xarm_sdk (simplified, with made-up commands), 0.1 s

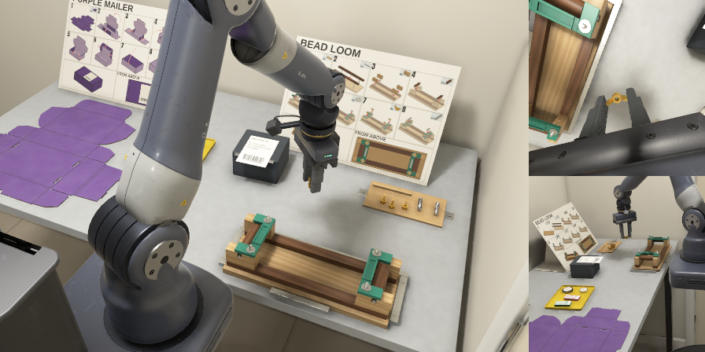R 437 -150 141, 0 -1 -100, 75 66 0, 30. Base. Camera -317 -341 789, 72 28 -64, 38 -92 2
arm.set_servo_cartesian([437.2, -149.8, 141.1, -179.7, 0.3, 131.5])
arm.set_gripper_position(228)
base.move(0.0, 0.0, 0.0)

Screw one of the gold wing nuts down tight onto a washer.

arm.set_servo_cartesian([390.2, -115.0, 141.0, -179.5, -0.5, 141.2])
arm.set_gripper_position(6)
base.move(0.0, 0.1, 0.0)
